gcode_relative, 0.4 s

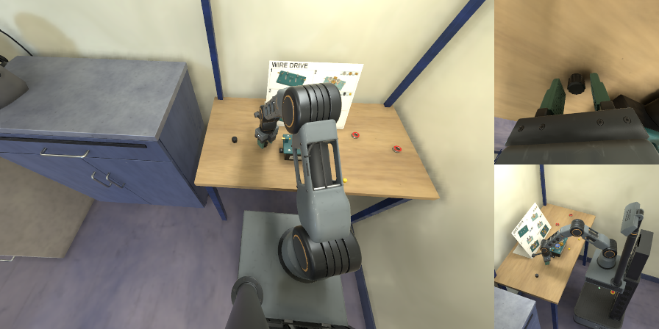R 542 126 28, 1 0 -100, 65 -76 0, 44. Base. Head 5 60. Camera 7 172 716, 50 4 -86, 8 -100 0

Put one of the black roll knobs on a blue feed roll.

G91 G1 X0.2 Y-0.1 Z-3.4 A0.0 B0.1 C0.1 S18.9
